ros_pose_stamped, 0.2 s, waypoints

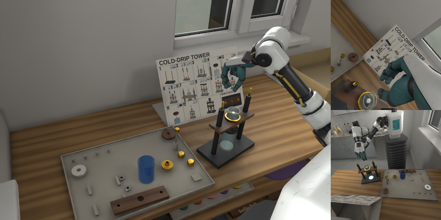R 481 -399 306, 0 0 -100, 100 1 0, 15, tips 15 31 124, 24 62 125, 7 62 125, -10 40 66, -21 39 60. Base. Camera -4 342 825, 60 -54 -60, -65 -76 4
pose: {position: {x: 0.4813, y: -0.3993, z: 0.3059}, orientation: {x: 0.703, y: 0.712, z: 0.002, w: 0.001}}
gripper: {position: 0.0155}
thumb: {thumb_x: 0.0154, thumb_y: 0.0315, thumb_z: 0.1241}
index: {index_x: 0.0235, index_y: 0.0618, index_z: 0.1254}
middle: {middle_x: 0.0065, middle_y: 0.0621, middle_z: 0.1252}
ring: {ring_x: -0.0097, ring_y: 0.0404, ring_z: 0.0659}
little: {little_x: -0.0214, little_y: 0.0393, little_z: 0.0596}
base: {forward: 0.0000, left: 0.0000, turn_left: 0.000}

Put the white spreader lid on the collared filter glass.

pose: {position: {x: 0.4830, y: -0.3977, z: 0.3057}, orientation: {x: 0.703, y: 0.712, z: 0.000, w: 0.001}}
gripper: {position: 0.0157}
thumb: {thumb_x: 0.0155, thumb_y: 0.0313, thumb_z: 0.1242}
index: {index_x: 0.0235, index_y: 0.0620, index_z: 0.1255}
middle: {middle_x: 0.0068, middle_y: 0.0615, middle_z: 0.1251}
little: {little_x: -0.0212, little_y: 0.0395, little_z: 0.0596}
base: {forward: 0.0045, left: 0.0090, turn_left: 0.077}
